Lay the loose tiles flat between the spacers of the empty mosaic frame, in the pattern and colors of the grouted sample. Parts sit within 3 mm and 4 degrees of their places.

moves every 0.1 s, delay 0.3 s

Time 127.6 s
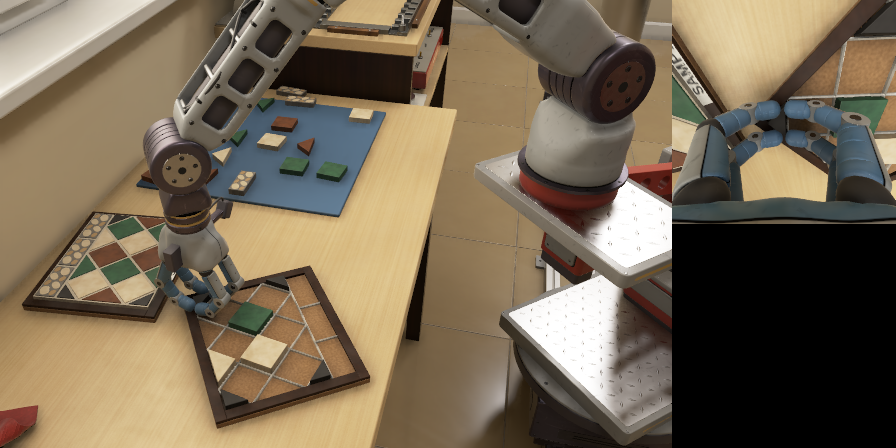C536 R450662428500600500591500458003t518489631i518508630m482509630r482490630e515536452

R501479515500511500500t500491500i500510500m500510500r500491500
R501480527500517500500t500490500i500511500m500511500r500489500
R501486538500522500500t500493500i500509500m500509500
R502491545500524500500
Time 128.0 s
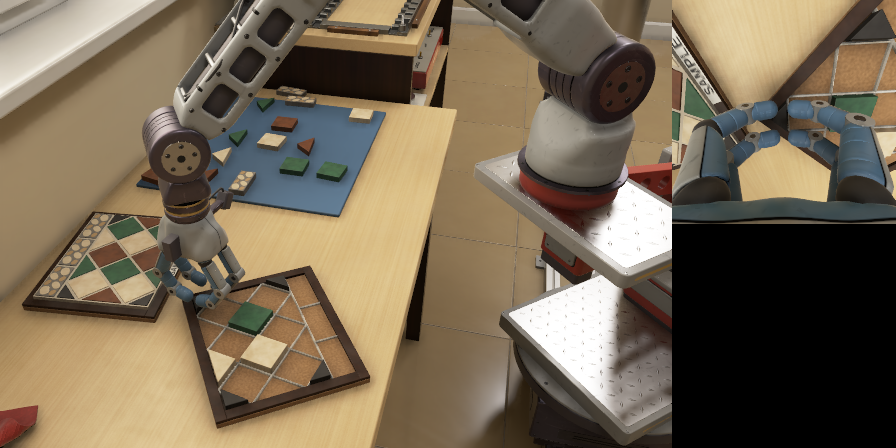C536 R450659429500600500590500456009t518486631i518512630m482512630r482488630e517533454

R502496548501525500500
R502499549501525500500r500499500
R502500549500524500500
R502500549500524500500
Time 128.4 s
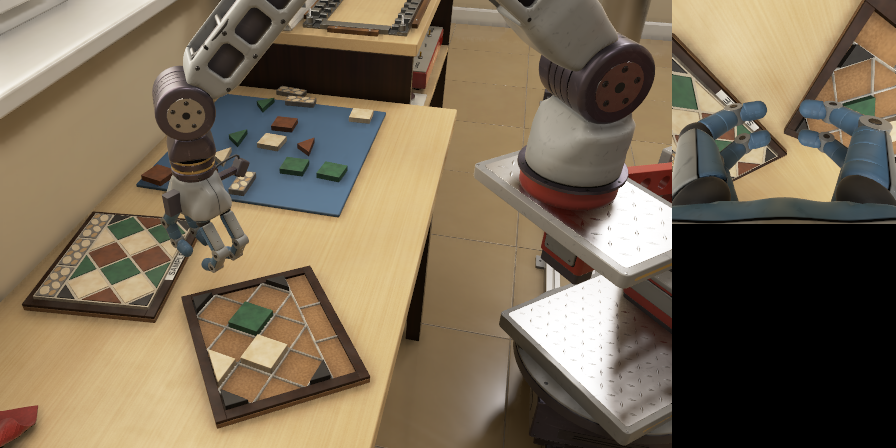C536 R451651445500600499572500430033t518475631i518524630m482524630r482476630e520526463

R502500549501525500500
R503500548501525500500
R502500548500524500500
R502500549500524500500
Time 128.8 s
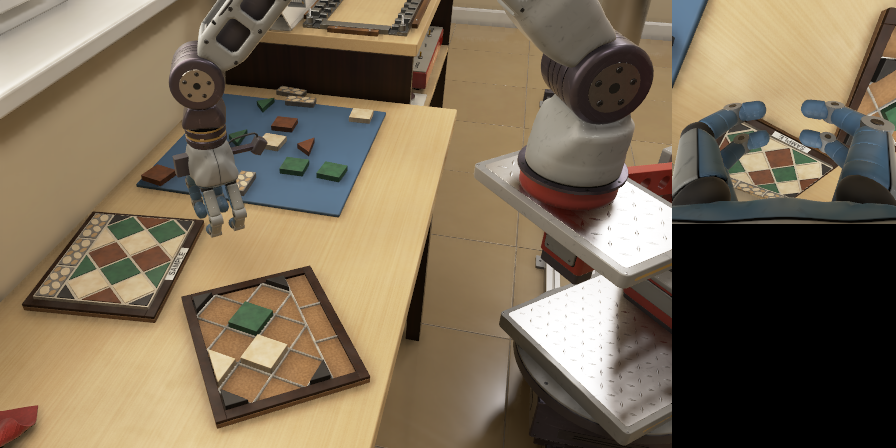C536 R452651466500600499541500409034t518475631i518525630m482525630r482475631e520523474

R502500549500525499500
R502500549501525499500
R502500549501524500500
R503500549501524500500
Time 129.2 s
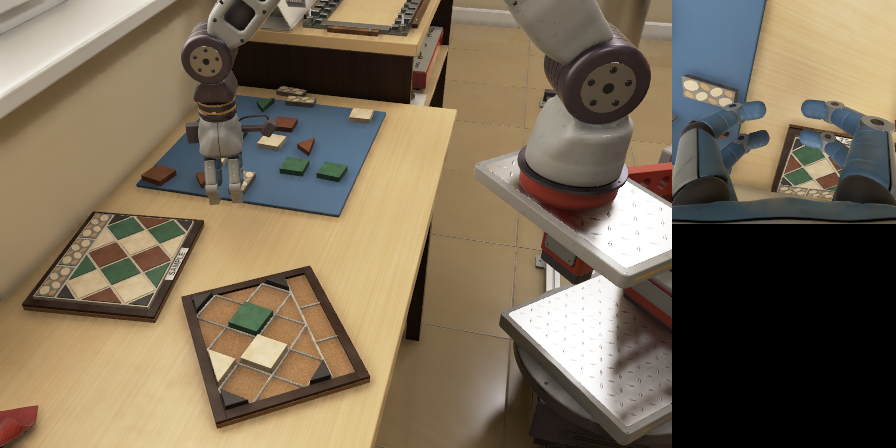C536 R453651487500600499505499400034t518475631i518525630m482525630r482475631e521522485

R502500549500525500500
R502500548500525500500
R502500548501524500500
R502500549501524500500
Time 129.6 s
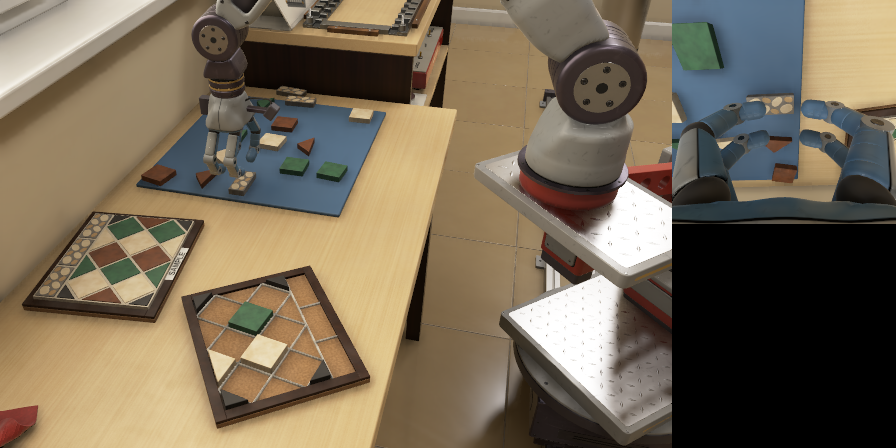C536 R454651509500600500469500405034t518475631i518525630m482525630r482475631e521523496

R502500549501524500500
R502500549500525500500
R502500549500525500500
R502500549501524500500
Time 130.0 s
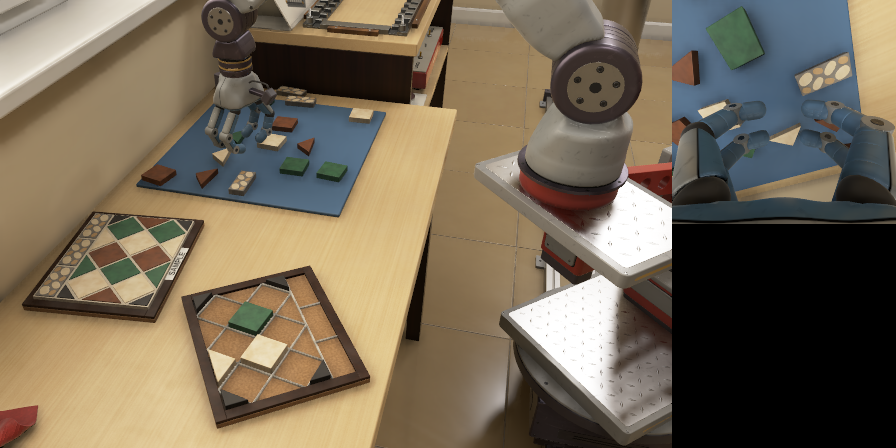C536 R455651530500600500436500423034t518475631i518525630m482525630r482475631e522525508

R502501548501524500500
R502500549501525500500
R502500549500525500500
R502500549500524500500
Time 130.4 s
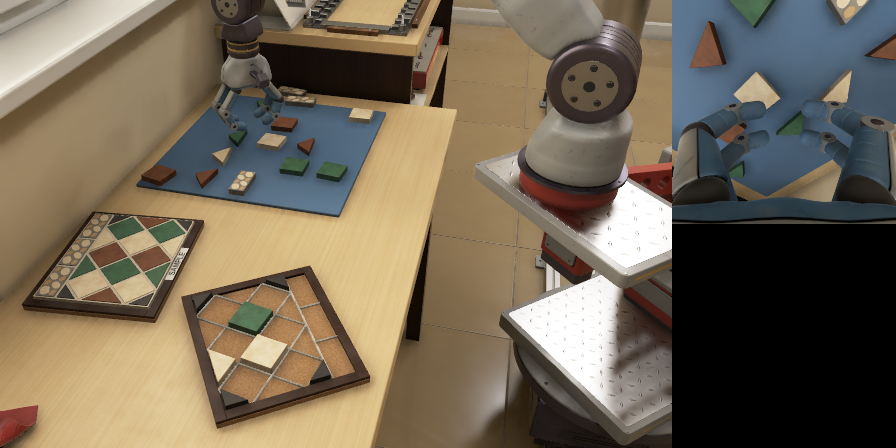C536 R456651551500600500413500451034t518475631i518525630m482525630r482475631e522529519

R502501548501524500500
R502503547501524500500
R502505545500524500500
R502510537500523500500
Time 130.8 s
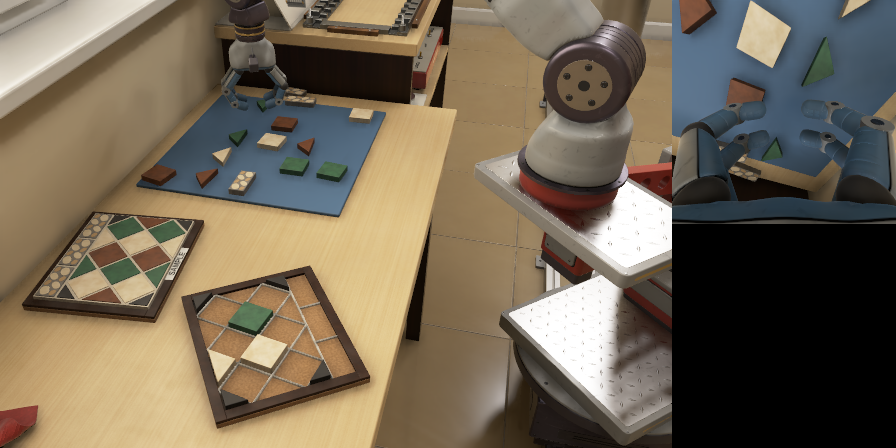C536 R457651572500600499401500487034t518475631i518525630m482525630r482475631e523536530

R501512527501520500500
R500512515501514500500
R500509506501508500500
R500505501
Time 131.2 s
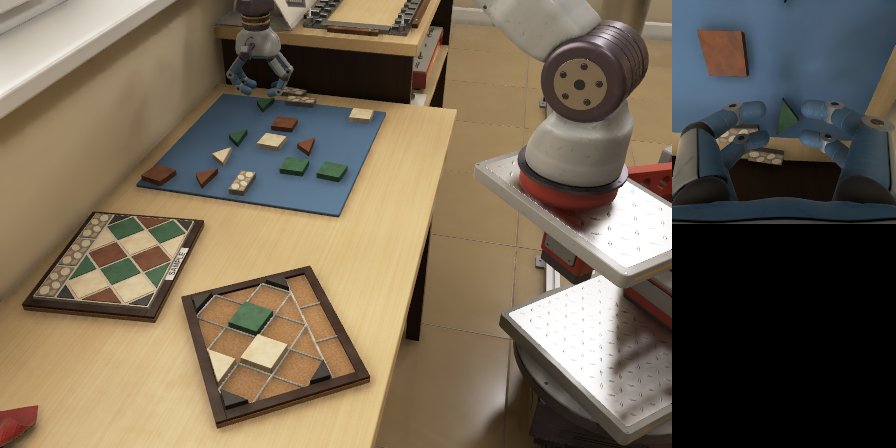C536 R458653591500600499403500523034t518475631i518525630m482525630r482475631e523545540

R500502500
hold
hold
hold
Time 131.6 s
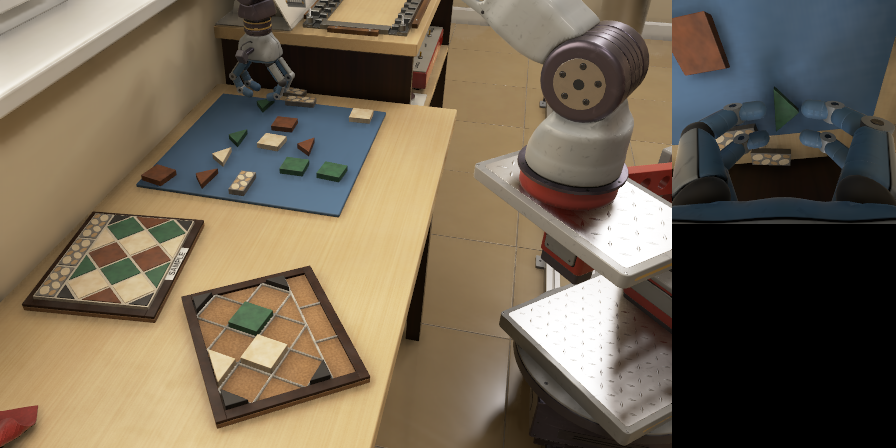C536 R458657595500600500407500536034t518475631i518525630m482525630r482475631e522549543

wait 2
R501504499500501500500t500504500i500497500m500497500r500503500
R502509499t500506500i500495500m500495500r500505500
R502511499r500505500
R501510500t500499500i500499500m500499500r500501500
R500507500t500500499i500497499m500497499r500504499
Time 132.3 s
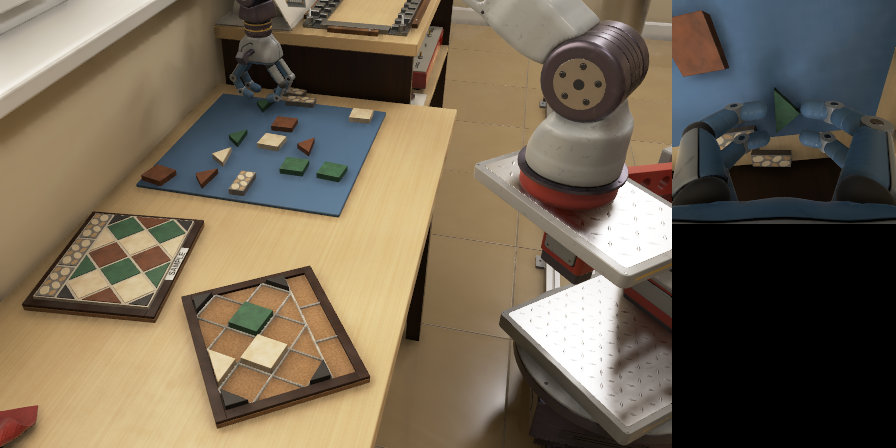C536 R459658595500600500407500537031t518477631i518524630m482524630r482477631e522549543

R499504500t500500499i500498500m500498500r500501500
R499502500r500502500
R500501500t500502499i500496499m500496499r500504499
Rt500500501i500500501m500500501r500501500
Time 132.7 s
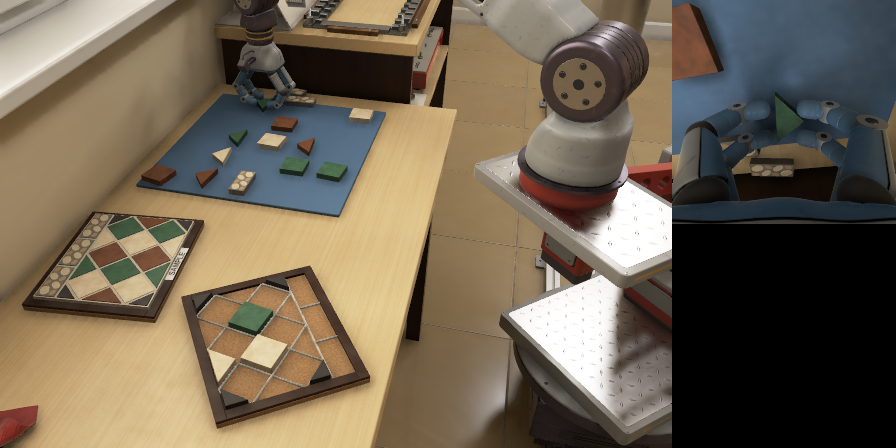C536 R459662595500600500407500537024t518480630i518520630m482520630r482481630e522551543

Rt500501501r500499501
Ri500499501m500499501r500501501
Rt500504500i500495500m500495500r500504500
Rt500505500r500505500
Rt500505500i500495500m500495500r500505500
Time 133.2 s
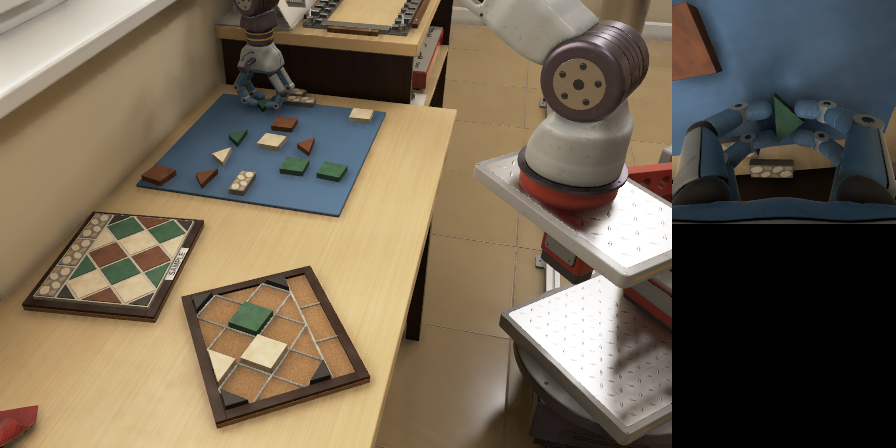C536 R459663595500600500407500537022t518481631i518518631m482518631r482482631e522551544

Rt500504500i500495500m500495500r500505500
Rt500500499i500498499m500498499r500502499
Rt500501497i500494496m500495496r500505496
Rt500502498m500494496
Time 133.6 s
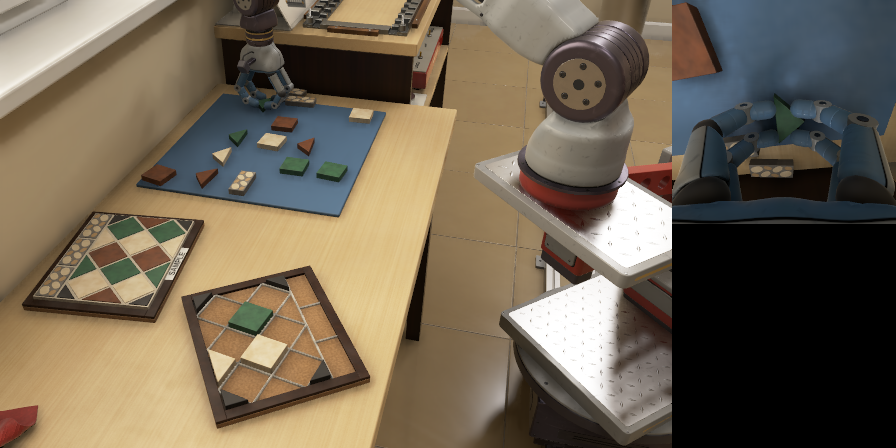C536 R459662595500600500407500537013t518485631i518514631m482514631r482486631e522551543

Rm500495497r500505497
Ri500495497
hold
hold
R500498500
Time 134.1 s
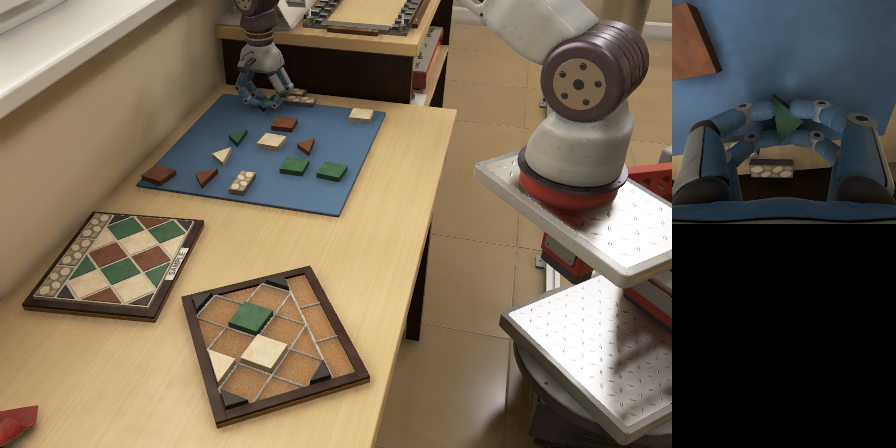C536 R459662595500600500407500537013t518485630i518514631m482514631r482486630e522551544

R500495500
R500490499
R500487497
R501482491500498500500
R503480484500496500500
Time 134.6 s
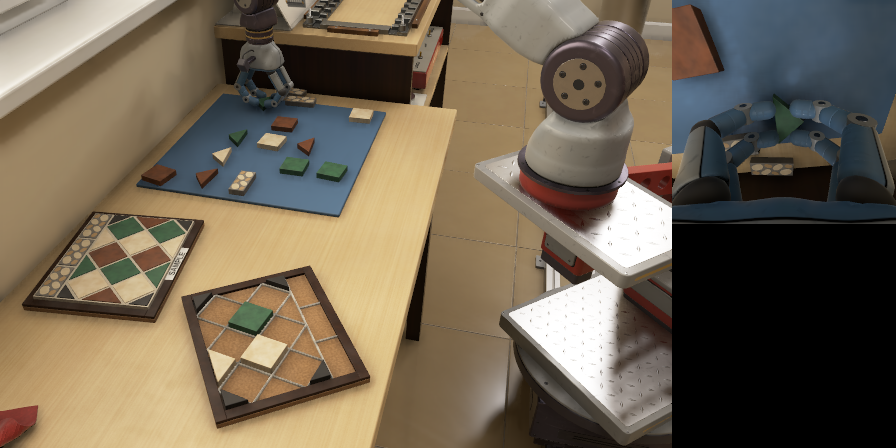C536 R459661595500600500407500537013t518485630i518514631m482514631r482486630e522551543

R504482472500495500500
R505488461499494500500
R506493455499494500500
R508497452500494500500
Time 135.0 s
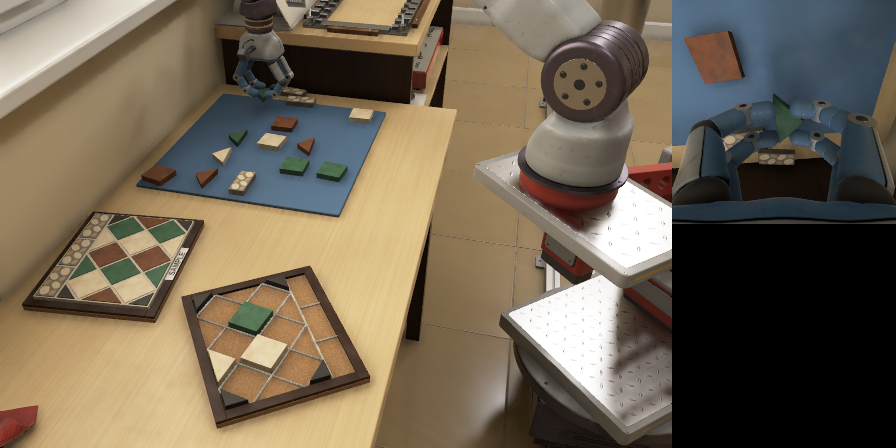C536 R460653590500600500406500533013t518485630i518514631m482514631r482486630e524544540

R508499450500495500500
R507499450500495500500
R507500450499494500500
R507500450499494499500
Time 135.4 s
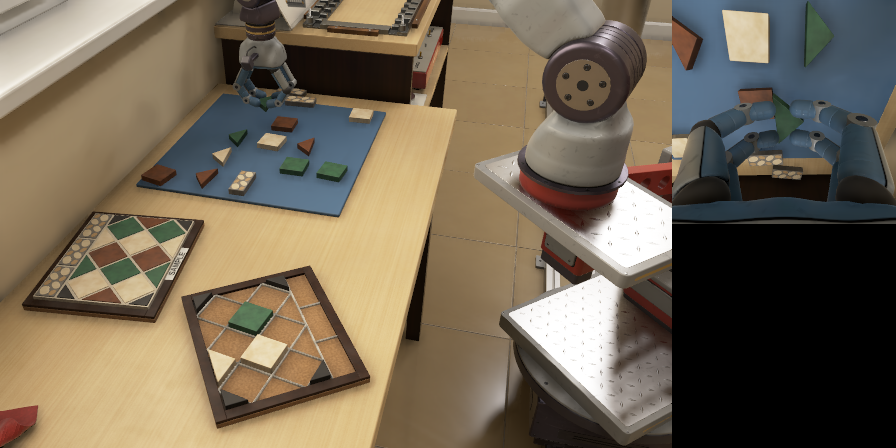C536 R462651570500600500403500525013t518485630i518514631m482514631r482486630e526533530

R507500451500495499500
R507500451500495500500
R507500451499494500500
R508500450499494500500
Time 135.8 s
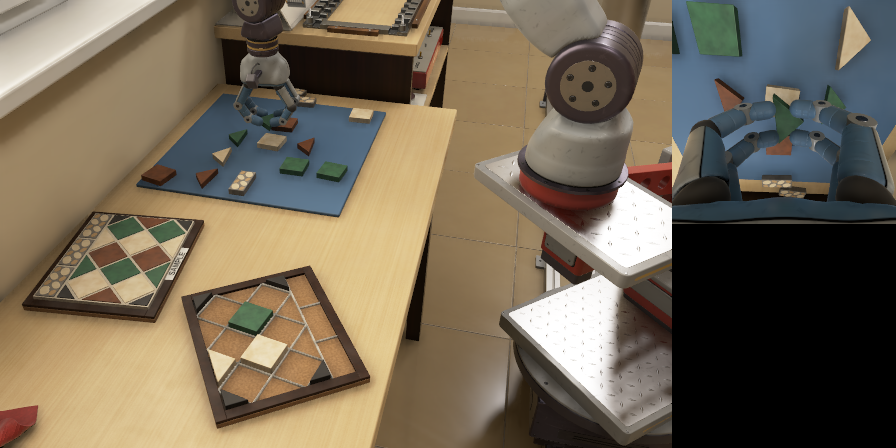C536 R465651548500600500401500517013t518485630i518514631m482514631r482486630e527524519

R508500450500495500500
R507500451500495500500
R507500451499494500500
R507499451499494500500
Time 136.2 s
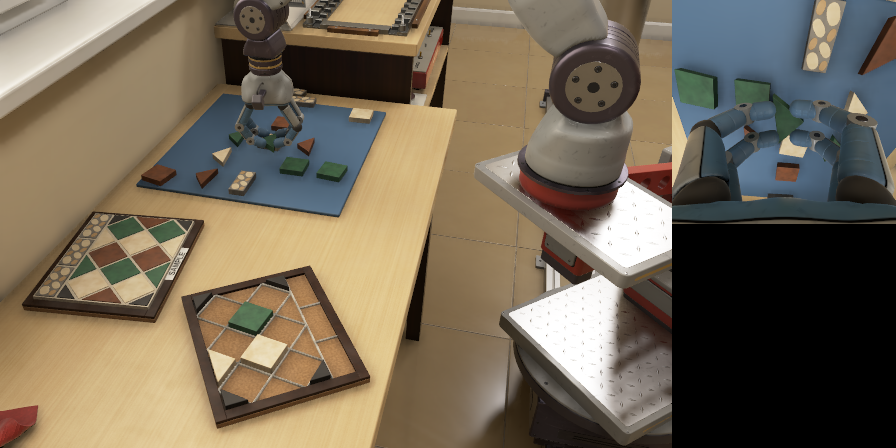C536 R468651526500600500400500508013t518485630i518514631m482514631r482486630e528519507

R507499450499494499500
R507500450500495499500
R507500451500495500500
R508500451499494500500
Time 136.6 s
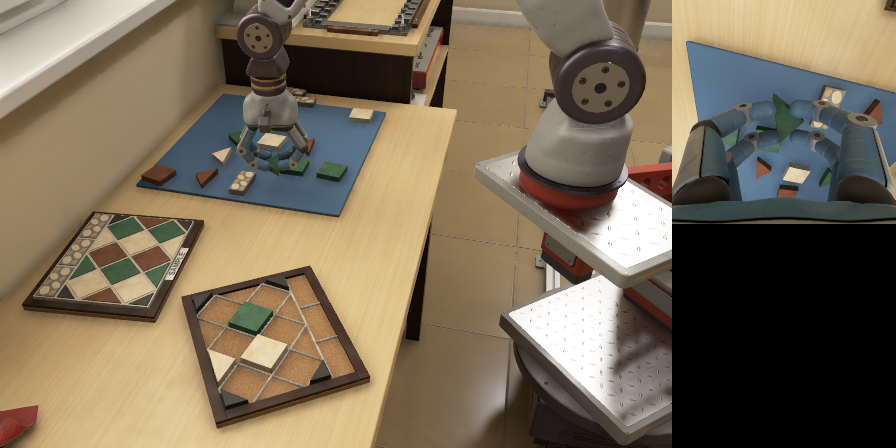C536 R471651505500600500400500500013t518485630i518514631m482514631r482486630e530515496

R507500451499494500500
R507500451500495500500
R507500451500495500500
R507500450499494500500
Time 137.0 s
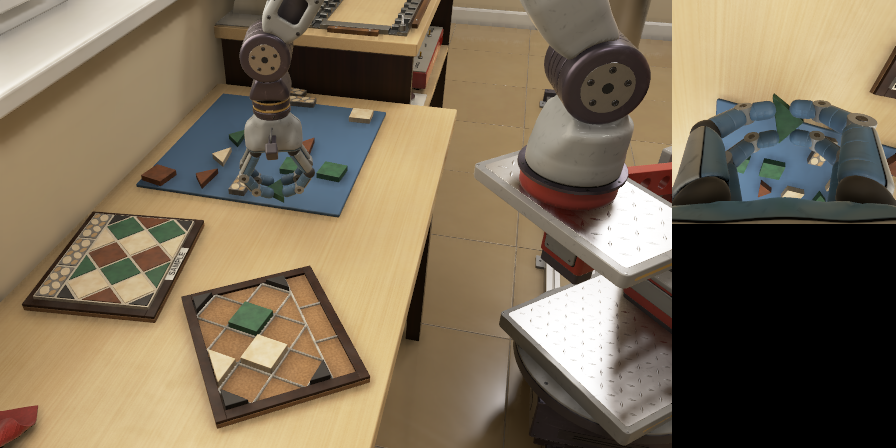C536 R474651483500600500400500491013t518485630i518514631m482514631r482486630e531513484

R507500450499494500500
R507500451499495500500
R507500451499495500500
R507500451500494500500
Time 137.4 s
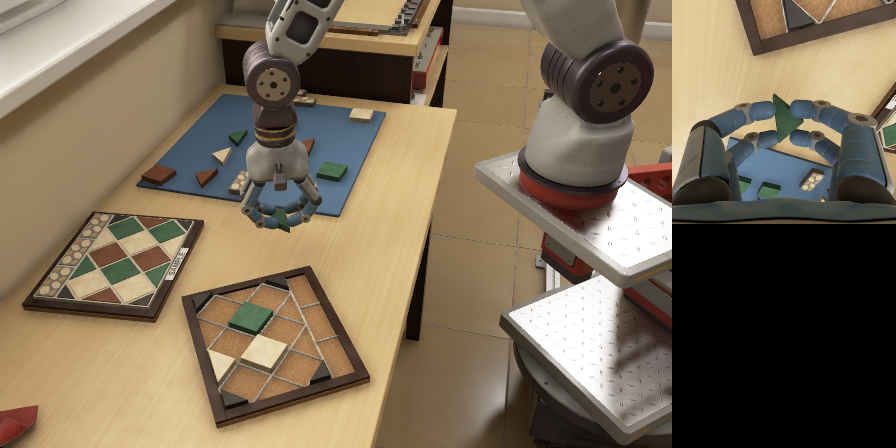C536 R477651462500600500401500483013t518485630i518514631m482514631r482486630e533512473

R507502452500494500500t500501500i500494496m500494496r500505498
R507505456499495500500
R505509464499495500500
R504511473500494500500
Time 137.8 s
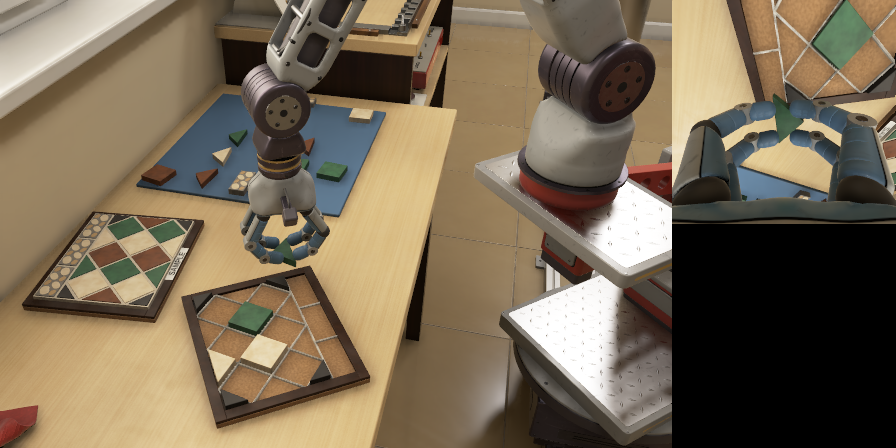C536 R480651440500600501403500475013t518485630i518514631m482514631r482486630e535513461

R502512485500495500500
R500509494499496500500
R500505498
hold
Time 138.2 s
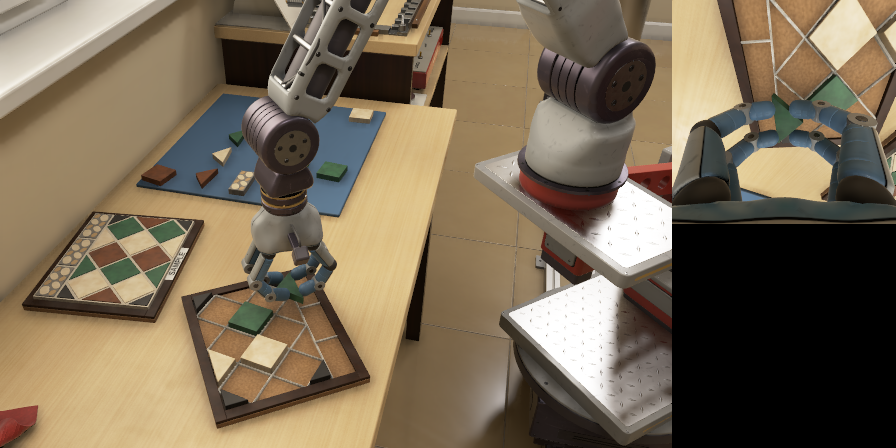C536 R482655426500600501406500467013t518484631i518513630m482513630r482486631e534517452

hold
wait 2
Rt500502499i500496498m500495498
hold
hold
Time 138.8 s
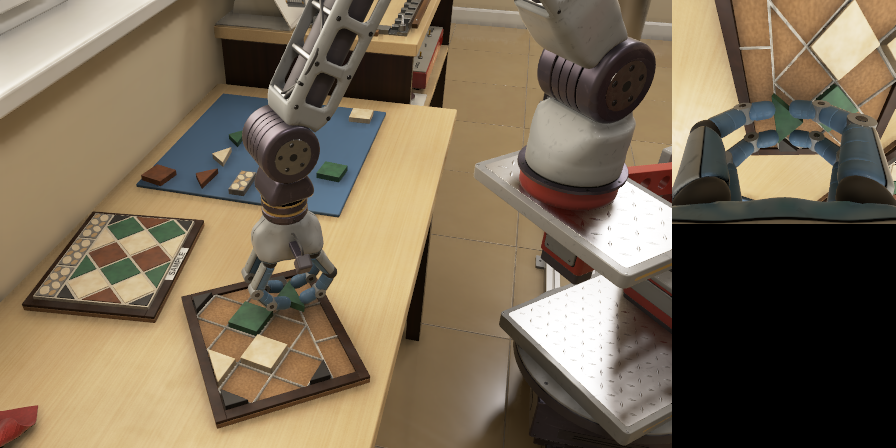C536 R482657425500600500406500465013t518484631i518513630m482513630r482486631e533518450

R500504500500502500500
R500509500500504500500
R500511499
R500510499
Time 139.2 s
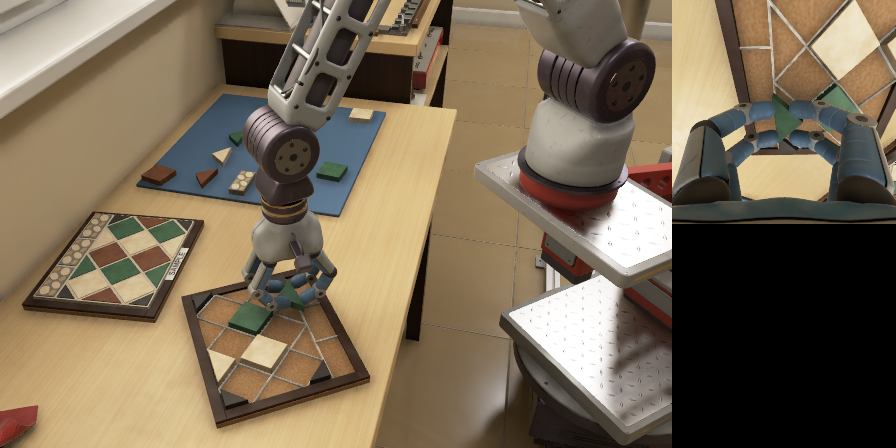C536 R482657425500600500406500465013t518484631i518513630m482513630r482486631e533518450

R500508500
R500505500
hold
hold
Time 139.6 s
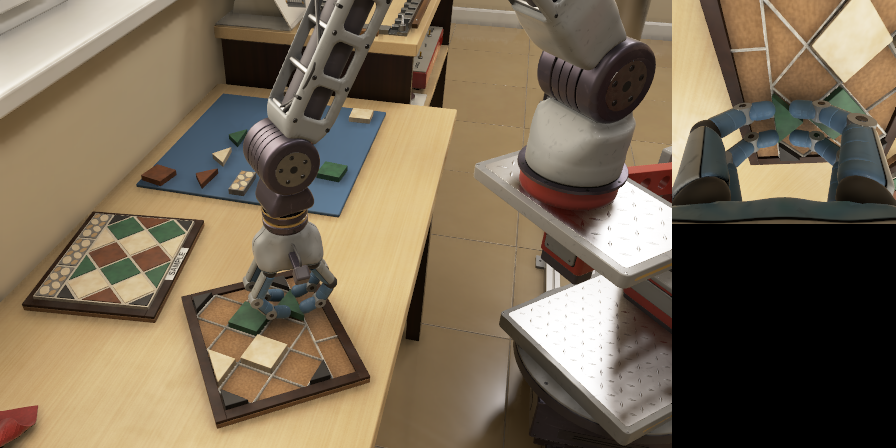C536 R482661425500600500405500468013t518484631i518513630m482513630r482486631e531521449

hold
Ri500498499m500498499r500503499
R500501500t500499500i500499500m500499500r500501500
Ri500501500m500501500r500499500
R500499501
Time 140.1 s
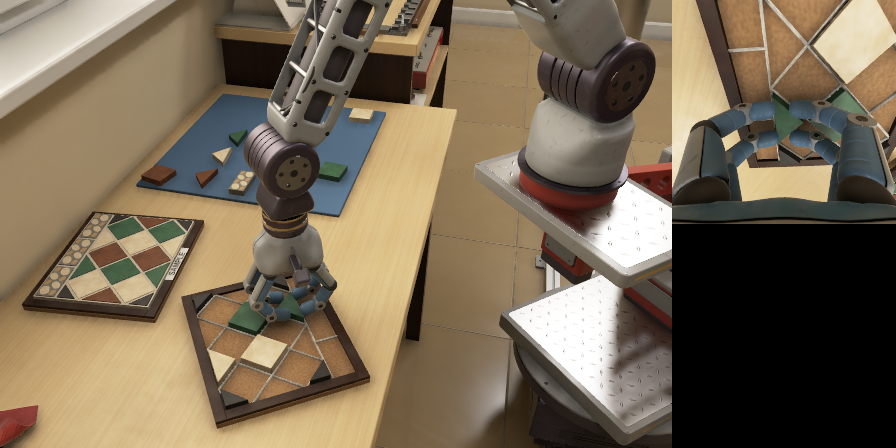C536 R482662425500600500405500468013t518484631i518513630m482513630r482486631e530521449

R500494501t500498500i500502500m500502500r500498500
R499488502500501500500i500502500m500502500r500497500
R496482507500504500500t500495500i500506500m500506500r500494500
R493479514500507500500t500492501i500509500m500509500r500491500
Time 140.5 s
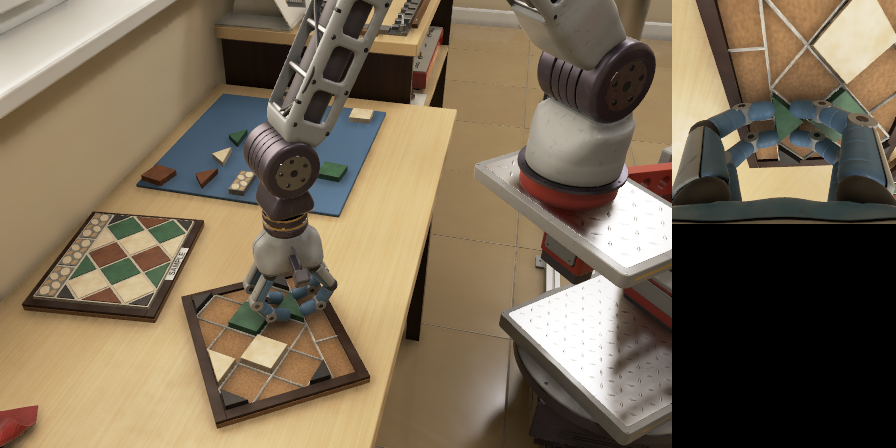C536 R482662425500600500405500468015t518484631i518514631m482514631r482486631e530521449

R487481525500508500500i500508500m500509500
R482486534500508500500t500497500r500495500
R479492539501508500500i500503500
R478496541501508500500
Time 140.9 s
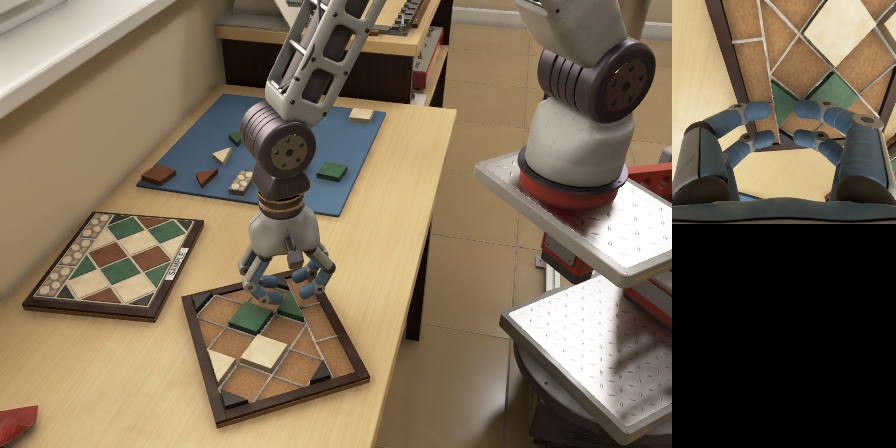C536 R481655428500600500404500474025t518478631i518519631m482519631r482480631e533517453

R478500542500508500500
R478500542500508500500
R478500542500508500500
R477500542501508500500
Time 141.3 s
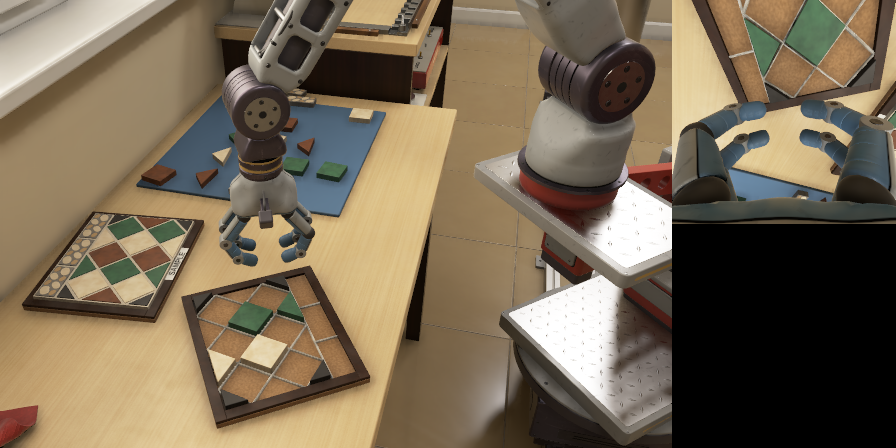C536 R472651444500600500401500485034t518475631i518525631m482525631r482475631e531516462

R478500543501508500500
R478500542500508500500
R478500542500508500500
R477501542501508500500
